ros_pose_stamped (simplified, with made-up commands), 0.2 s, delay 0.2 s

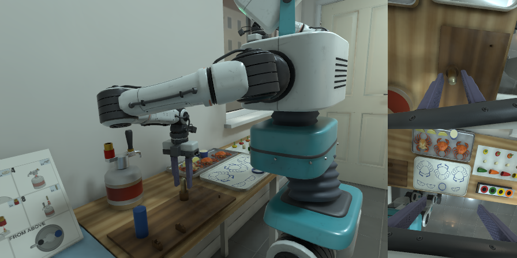R 329 -370 482, 0 0 -100, 0 -100 0, 128. L 402 116 74, -1 0 -100, -97 -24 1, 44. Base. Camera -166 671 441, 65 -73 -20, -75 -66 -6
right_pose: {position: {x: 0.3295, y: -0.3698, z: 0.4817}, orientation: {x: -1.000, y: 0.000, z: -0.001, w: 0.001}}
right_gripper: {position: 0.1280}
left_pose: {position: {x: 0.4017, y: 0.1161, z: 0.0738}, orientation: {x: 0.789, y: -0.614, z: -0.002, w: 0.004}}
left_gripper: {position: 0.0439}
base: {forward: 0.0000, left: 0.0000, turn_left: 0.000}

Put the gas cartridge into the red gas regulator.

left_pose: {position: {x: 0.4019, y: 0.1162, z: 0.0738}, orientation: {x: 0.789, y: -0.614, z: -0.002, w: 0.005}}
left_gripper: {position: 0.0039}
base: {forward: -0.0001, left: 0.0000, turn_left: 0.000}
